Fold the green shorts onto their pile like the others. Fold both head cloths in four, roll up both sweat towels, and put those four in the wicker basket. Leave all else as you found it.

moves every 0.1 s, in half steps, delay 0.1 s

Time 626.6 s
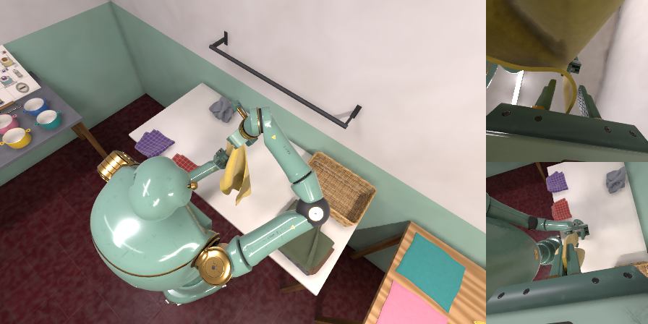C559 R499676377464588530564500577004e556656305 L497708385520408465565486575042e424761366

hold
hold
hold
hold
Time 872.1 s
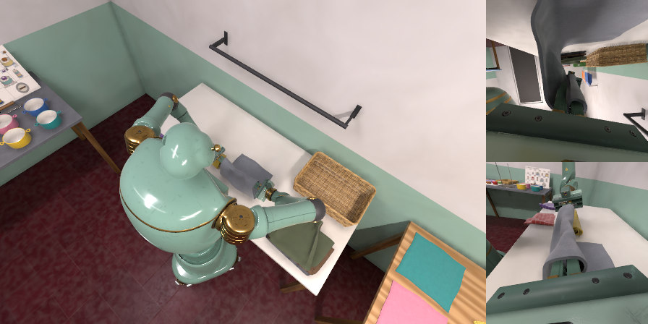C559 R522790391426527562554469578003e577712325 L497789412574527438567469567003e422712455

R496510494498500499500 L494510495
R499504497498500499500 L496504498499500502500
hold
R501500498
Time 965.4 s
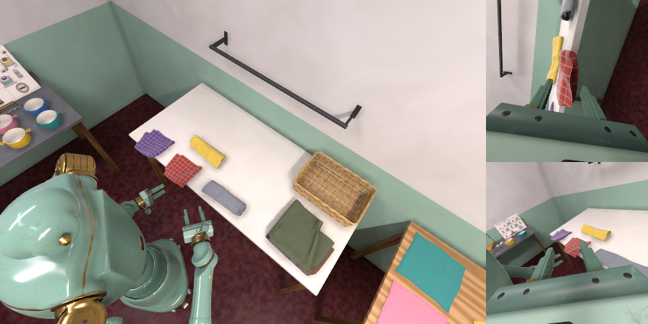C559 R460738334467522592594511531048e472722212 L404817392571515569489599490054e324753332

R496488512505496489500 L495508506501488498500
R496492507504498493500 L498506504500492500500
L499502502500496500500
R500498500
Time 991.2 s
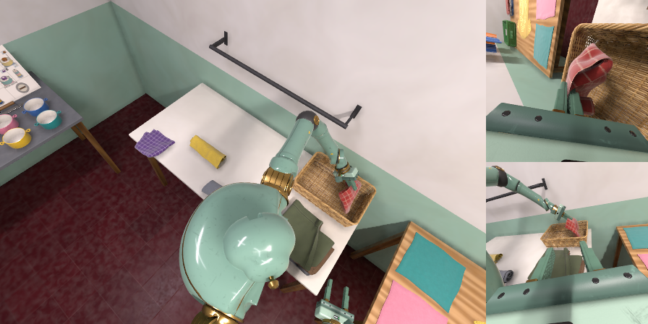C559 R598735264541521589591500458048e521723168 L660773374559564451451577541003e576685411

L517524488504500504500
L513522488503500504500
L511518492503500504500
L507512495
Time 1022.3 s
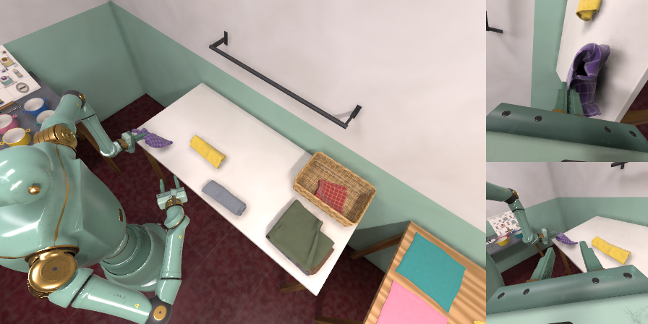C559 R431735366467520592594500534048e444723243 L372789466563530571480596478003e314708452

L512474513494504504500
L508474511495504506500
L506472510495504506500
L507472508496506504500
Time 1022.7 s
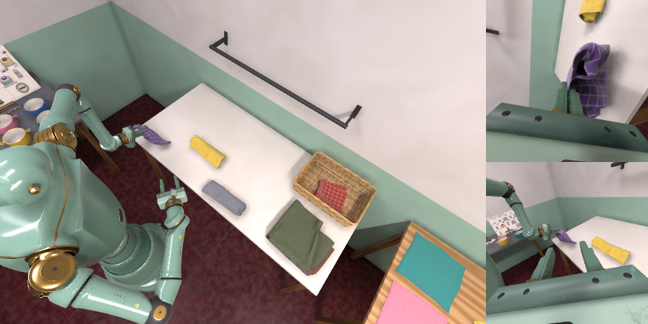C559 R431735366467520592594500534048e444723243 L374783469564536568475593474003e311700453

L505472507496508504500
L503472508496510504500
L502472510496512503500
L499474511496512503500
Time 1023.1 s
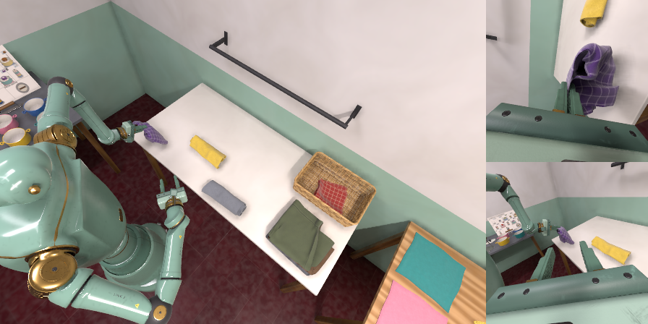C559 R431735366467520592594500534048e444723243 L375777471568539562471592474003e308691453

L498474508496510504500
L497478505496508504500
L497482505496508503500
L497488505
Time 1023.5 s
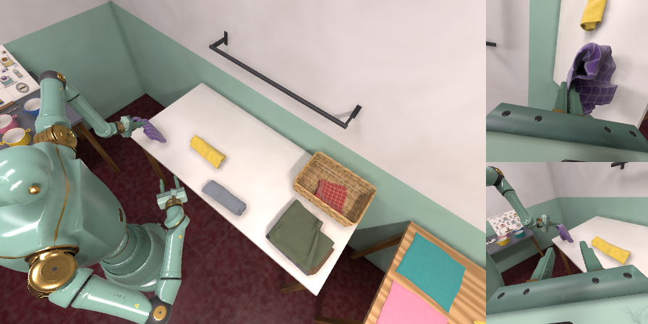C559 R431735366467520592594500534048e444723243 L375772472571543556466590473003e306683452

L496492503499502502500
hold
hold
hold
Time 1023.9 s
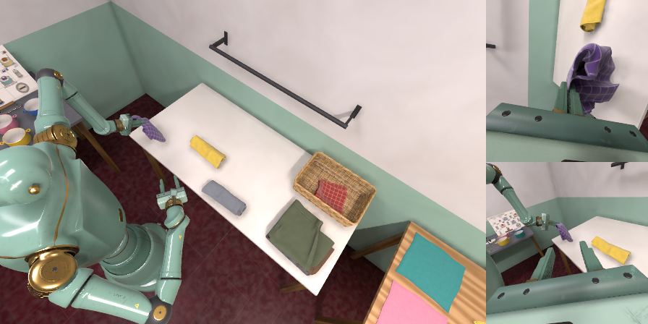C559 R431735366467520592594500534048e444723243 L374771473571544555465590473003e306681452

hold
hold
hold
hold
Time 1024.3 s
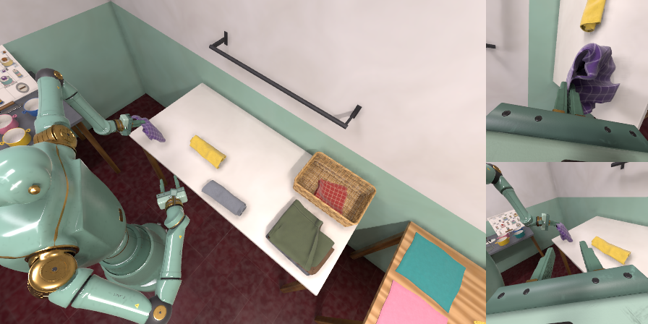C559 R431735366467521592594500534048e444723243 L374771473571544555465590473003e306681452

hold
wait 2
L497496501500502500500
L496492500500504500500e489494495
L488486501501508498500
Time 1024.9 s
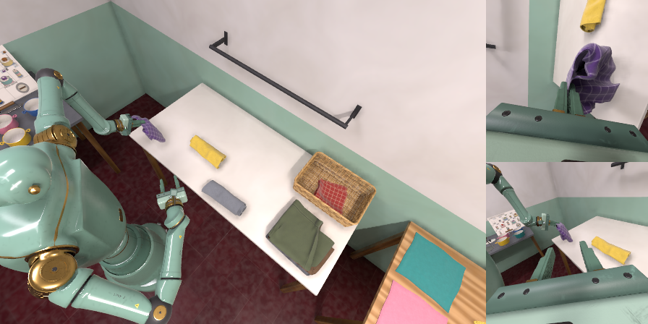C559 R431735366467521592594500534048e444723243 L374771473571544555465590473003e305680451

L484482501501512498500
L478478500501514498500
L473470500501518498500
L470468501501520498500
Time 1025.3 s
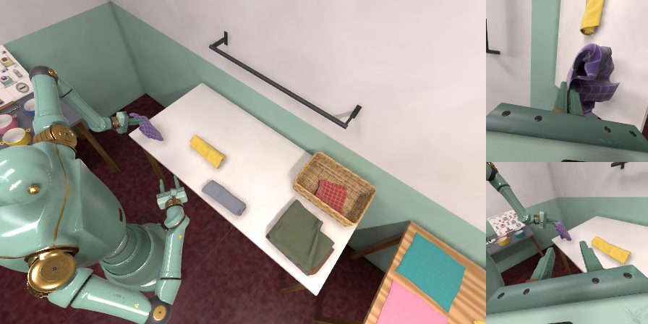C559 R431735366467521592594500534048e444723243 L370766473577542548464591477003e302673449

L470468501501520498500
L470468501500520496500
L470468501500520496500
L470468501501520498500
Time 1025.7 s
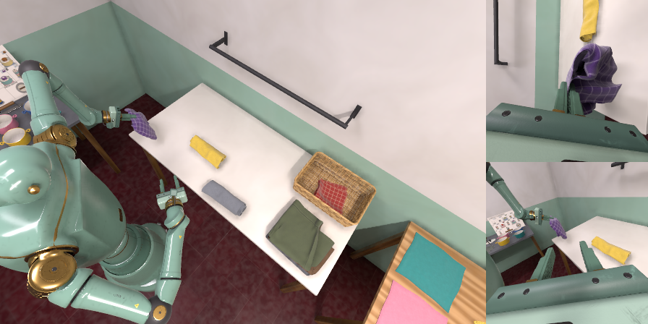C559 R431735366467520592594500534048e443723243 L363759473584541536463591483003e300666446

L470468501501520498500
L470468501501520498500
L471468499502520496500
L471468499502520496500
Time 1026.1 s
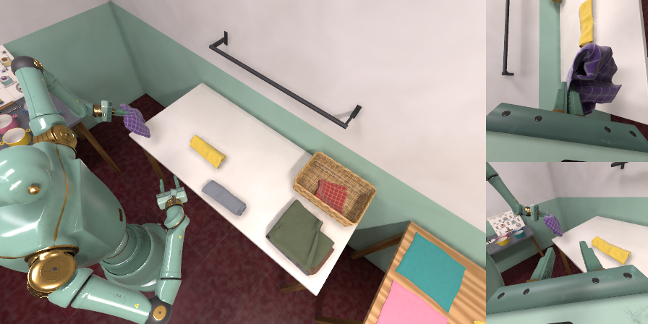C559 R430735366467520592594500534048e444723243 L357753473589540523462592490003e300660443

L471470499501518498500
L475474501501516498500
L481478502501514498500
L487486500
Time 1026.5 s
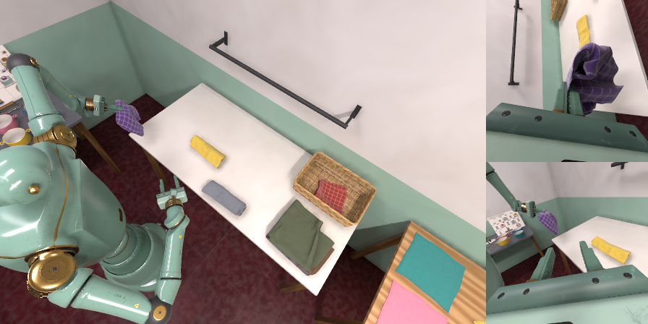C559 R430735366467520592594500534048e444723243 L351746473592538511462593495003e300657442

L492492498501504498500
hold
L500498500
hold
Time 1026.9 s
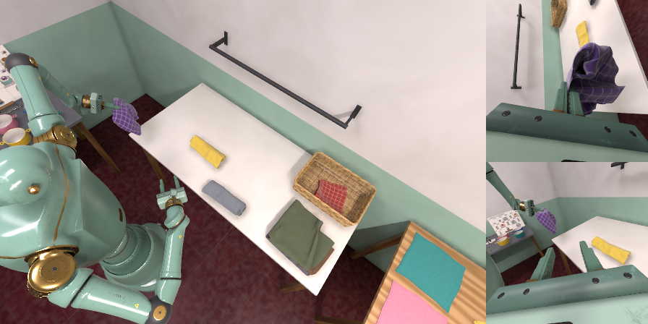C559 R430735366467521592594500534048e444723243 L349745473592537509463593497003e299657441

hold
hold
hold
hold
B502500499
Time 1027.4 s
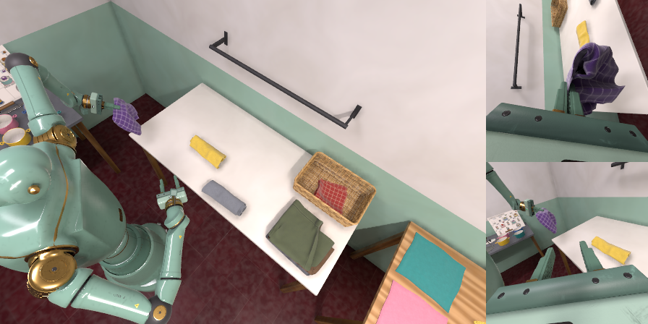C559 R431735366467521592594500534048e444723243 L349745473592537509463593497003e299657441

B504499497
B506499496
B508499495
B510499493
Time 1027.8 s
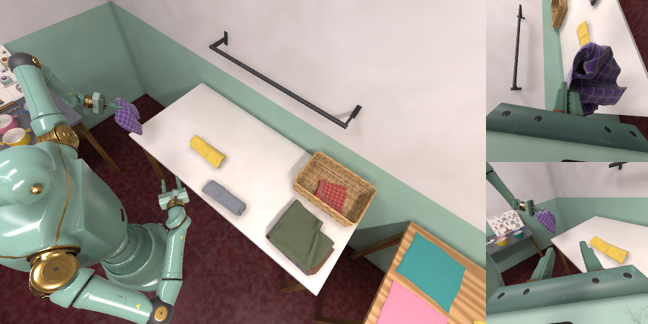C559 R434735366468520592594500533048e445723243 L354745474592537508463593497003e303657443

B511499492
B513498491
B515498490
B516498489
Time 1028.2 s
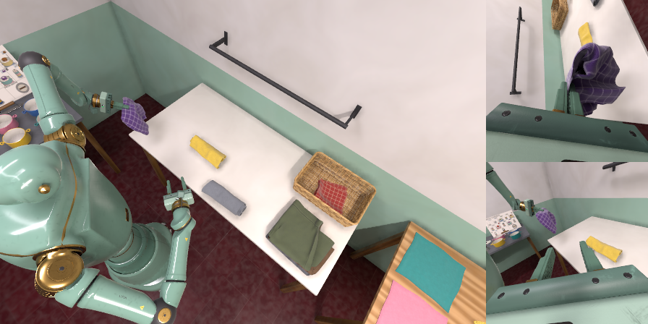C559 R439735365470521593595500531048e448723242 L362745474593537505463593498003e310657444

B517497488
B519497487
B521497486
B523497484
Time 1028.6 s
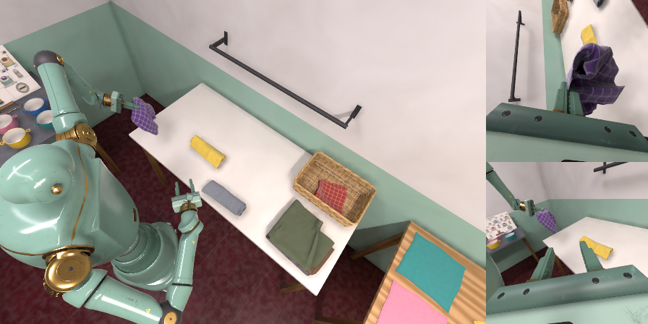C559 R450735362474521594596500526048e454723239 L378745475593537501463593500003e326657448

B524497483
B525496483
B526496482
B527496481
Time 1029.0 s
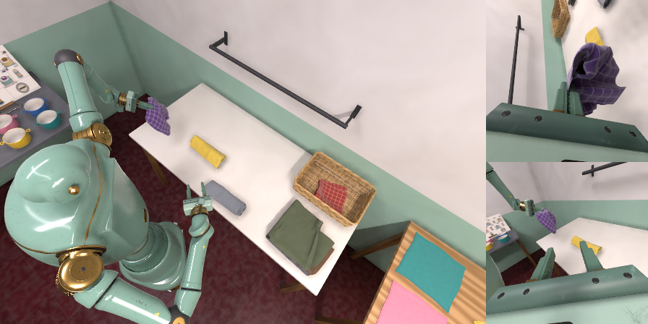C559 R462735359479521595598500522048e459723236 L395745476593537497463593502003e339657450

B529496481
B530495480
B531495479
B532495478
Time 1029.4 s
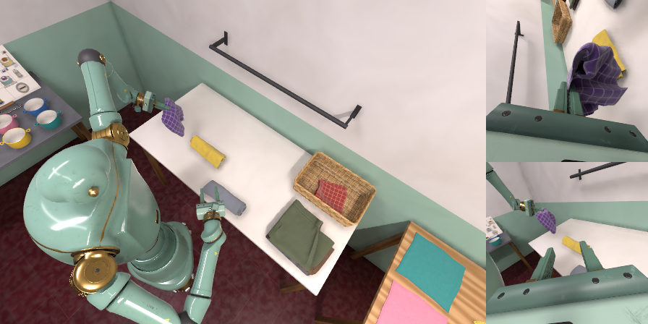C559 R477735355484521597599500516048e466723232 L417745475592537491463593504003e360657453

B532495477
B533495477
B534495477
B534495477
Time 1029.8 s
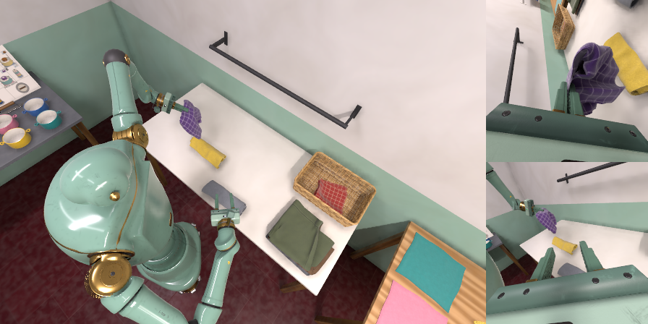C559 R496735347492521598600500508048e476723225 L446745472591537484463593507003e389657454

B535495476
B536495475
B536494475
B536494475
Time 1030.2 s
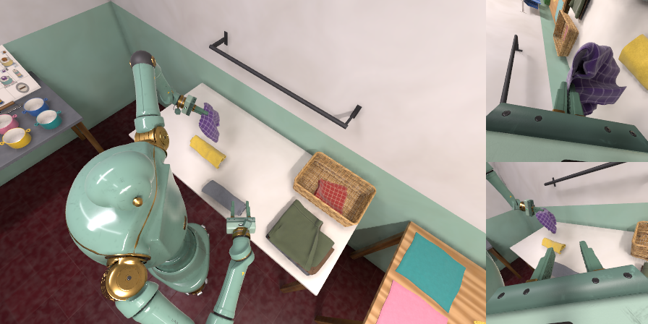C559 R513735339500521598600500500048e484723218 L473745467590537477464593510003e415657454

B536495475
B536495475
B536494476
B536494476
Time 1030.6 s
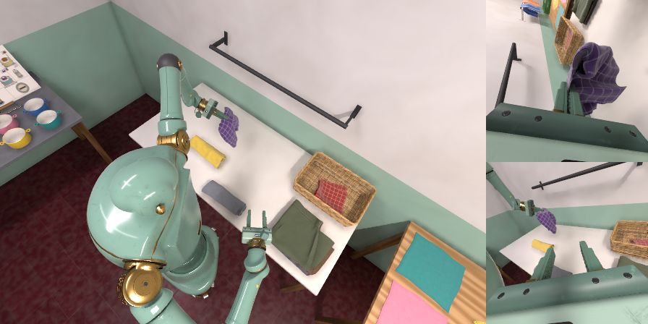C559 R528735330506521598600500494048e490723213 L497745460588537471465593512003e435657452

B536494475
B536495475
B535495476
B535495476
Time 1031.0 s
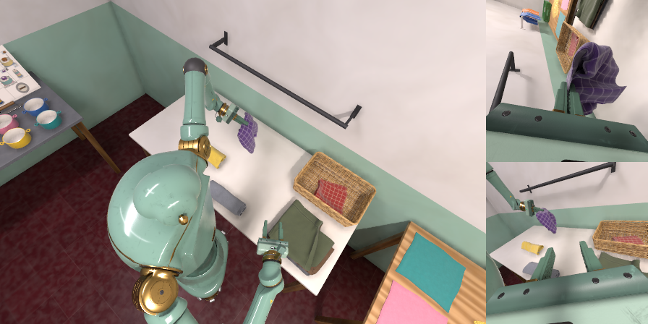C559 R546735317515521597599500485048e499723203 L526745450585537464466593515003e467657446

B534495476
B534494477
B533495478
B532495478
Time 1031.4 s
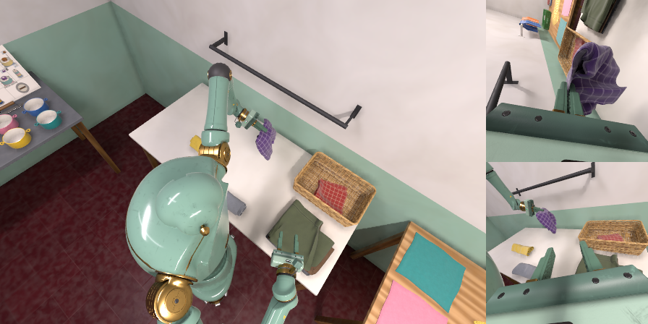C559 R559735307521521596598500479048e504723197 L547745441583537458467593517003e485657441

B532495478
B531496479
B529496480
B528496480
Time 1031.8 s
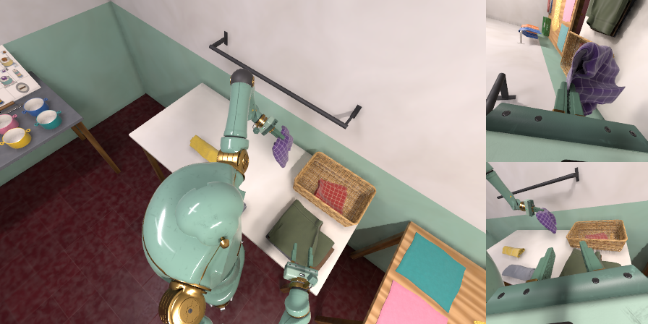C559 R573735294528521594596500472048e511723188 L571745428580537452468593520003e512657433

B527496481
B526496483
B525496483
B523496484
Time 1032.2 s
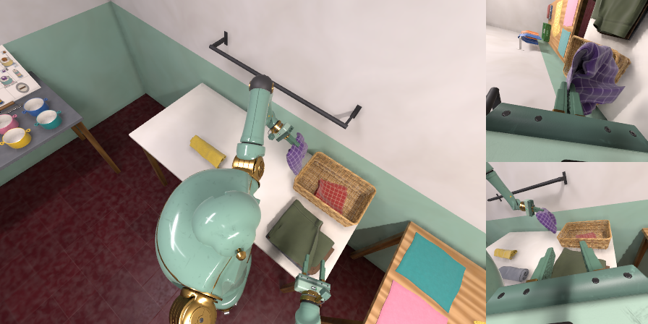C559 R583735284533521592594500466048e514723181 L588745418577537448469593521003e530657425

B522497485
B520497486
B518497487
B517498488
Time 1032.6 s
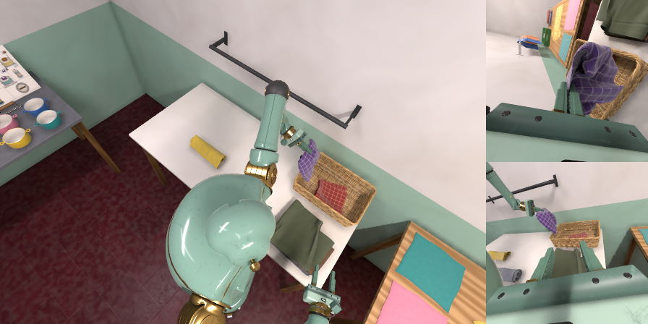C559 R589735276536521591593500463048e517723177 L600745410575537445470593522003e540657420

B516498489
B514498491
B513498492
B511498492
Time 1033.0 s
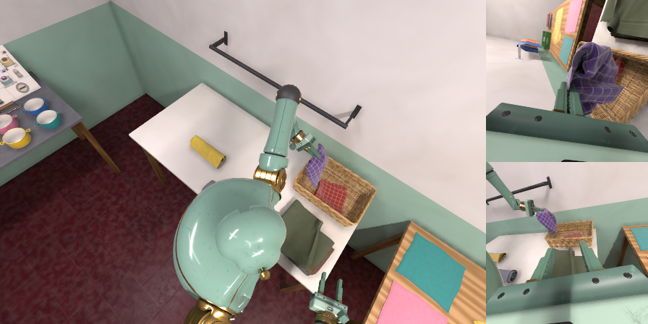C559 R595735269540521589591500459048e519723171 L610745403573537442471593523003e552657414

B509499494
B507499495
B505499496
B504500498
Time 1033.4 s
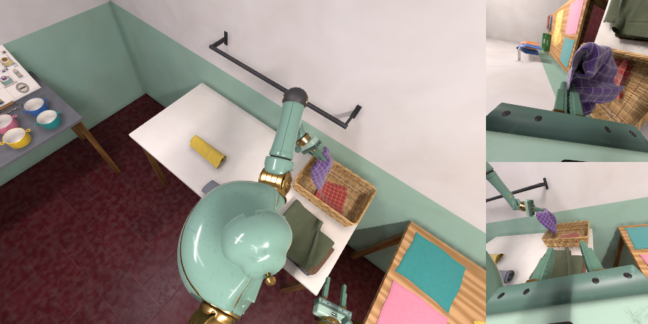C559 R597735266541521589591500458048e520723169 L615745399572537441471593524003e557657412

hold
hold
hold
hold
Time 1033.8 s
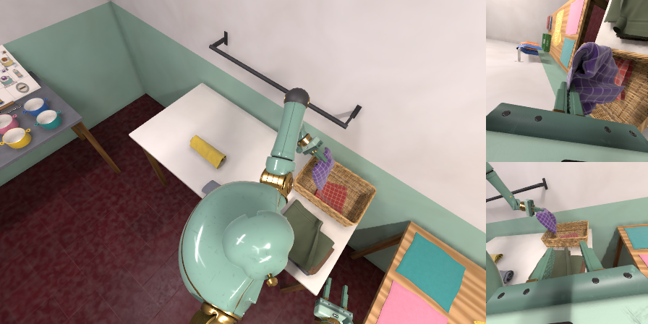C559 R598735266541521589591500458048e520723169 L615745399572537441471593524003e558657411

hold
hold
hold
hold
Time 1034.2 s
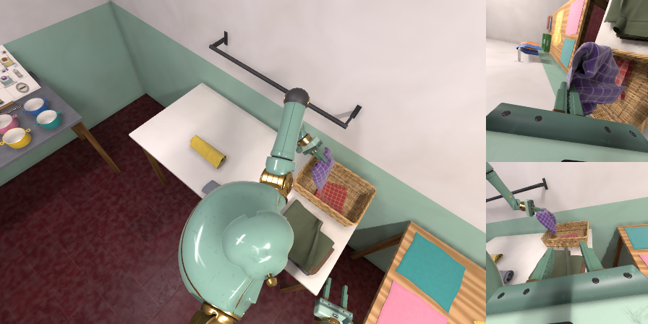C559 R598735266541521589591500458048e520723169 L616745399572537441471593524003e558657411

hold
hold
hold
hold
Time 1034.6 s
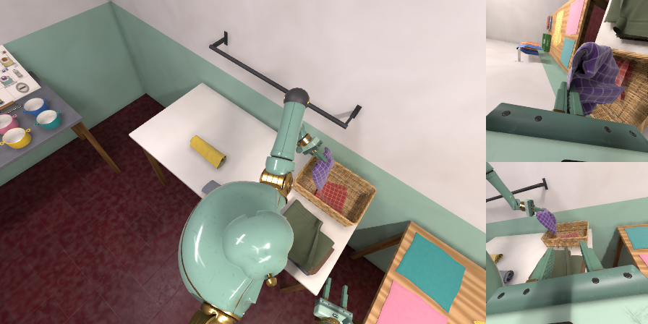C559 R598735266541521589591500458048e520723169 L615745399572537441471593524003e558657411

hold
hold
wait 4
L503500499
L506500496
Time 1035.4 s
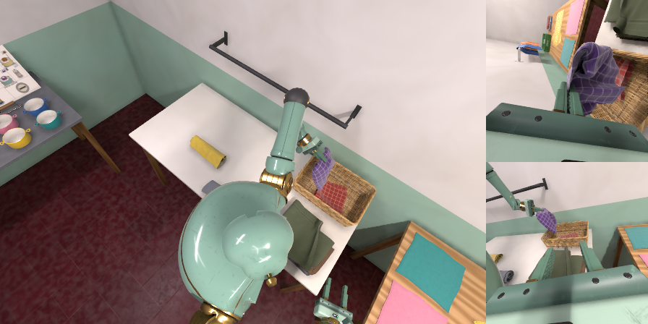C559 R598735266541521589591500458048e520723169 L616745399572537441471593524003e558657411

L510502494502500501500
L515504492
L522506488501500503500
L526508488
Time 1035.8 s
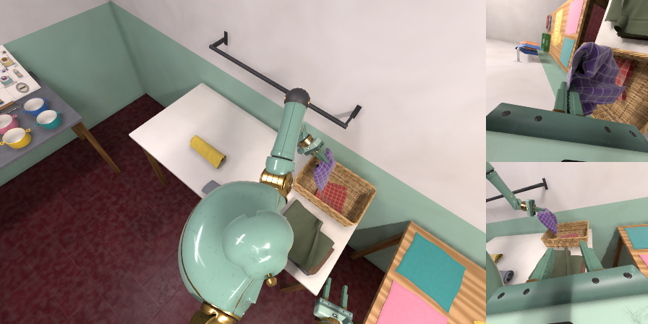C559 R598735266541521589591500458048e520723169 L618746398571538441471593525003e559657411

L529508488504500502500
L530510486504500502500
L528510485503500504500
L527510487
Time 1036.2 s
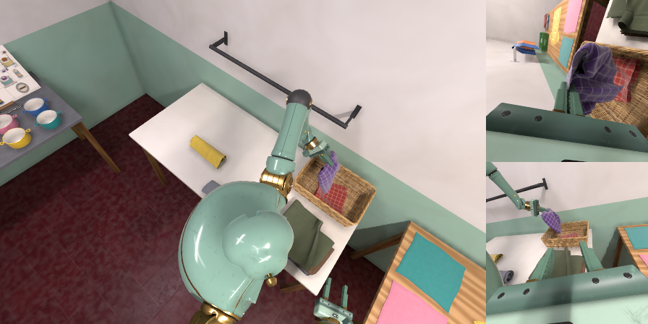C559 R598735266541521589591500458048e520722169 L625748394571540442469591526003e562659411

L527510487501500503500
L527510487503500504500
L528512485
L528512485504500502500
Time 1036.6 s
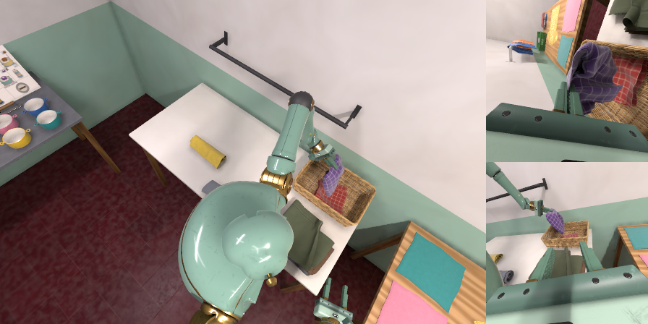C559 R598735266541521589591500458048e520722169 L631750391569543442467591527003e564661411

L529512488
L527512487503500504500
L527512487
L527512487503500504500
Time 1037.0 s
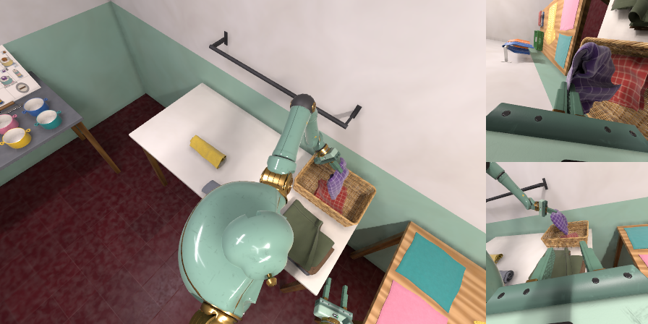C559 R598735266541521589591500458048e520722169 L637753388569545443466589529003e566664412

L527514487
L527514487504500502500
L527514487504500502500
L526514488503500504500
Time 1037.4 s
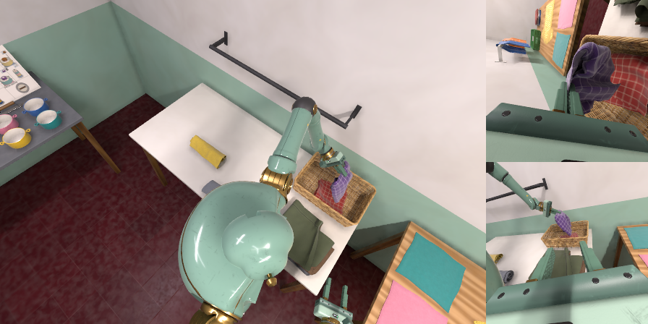C559 R598735266541521589591500458048e520722169 L644757385567547443464588531003e569669412

L527516487503500504500
L527516487503500504500
L525516486503500504500
L524516488504498502500
